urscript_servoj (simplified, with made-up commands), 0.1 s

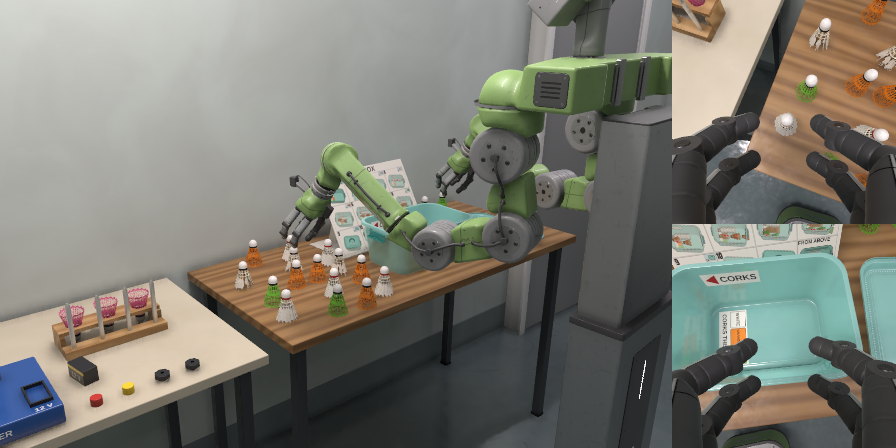R joints 12 -23 94 50 35 -108 123, 590 -299 266, 52 -9 -85, -17 -99 0, 42, tips 18 -29 146, 18 29 147, -18 29 147, -18 -29 147. L joints 15 -10 69 70 140 120 -131, 589 329 256, 50 13 -85, 25 -97 0, 42, tips 18 29 147, 18 -28 147, -18 -28 147, -18 28 147. Torso joints 747. Base. Camera -583 1252 791, 70 -63 -32, -67 -74 -1
right: servoj([0.2030, -0.4045, 1.6366, 0.8722, 0.6127, -1.8774, 2.1431])
right: rq_move(170)
right: set_thumb([0.018, -0.029, 0.146])
right: set_index([0.018, 0.029, 0.147])
right: set_middle([-0.018, 0.029, 0.147])
right: set_ring([-0.018, -0.029, 0.147])
left: servoj([0.2565, -0.1790, 1.1956, 1.2270, 2.4348, 2.0937, -2.2886])
left: rq_move(171)
left: set_thumb([0.018, 0.029, 0.147])
left: set_index([0.018, -0.028, 0.147])
left: set_middle([-0.018, -0.028, 0.147])
left: set_ring([-0.018, 0.028, 0.147])
set_torso([0.747])
set_base([0.000, 0.000, 0.0000])

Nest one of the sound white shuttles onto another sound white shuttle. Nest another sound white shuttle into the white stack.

right: servoj([0.1063, -0.4233, 1.6239, 0.8757, 0.5842, -1.8513, 2.1526])
right: set_thumb([0.018, -0.029, 0.147])
left: servoj([0.2207, -0.1670, 1.1046, 1.2241, 2.4291, 2.0011, -2.1523])
left: set_index([0.018, -0.029, 0.147])
left: set_middle([-0.018, -0.029, 0.147])
left: set_ring([-0.018, 0.029, 0.147])
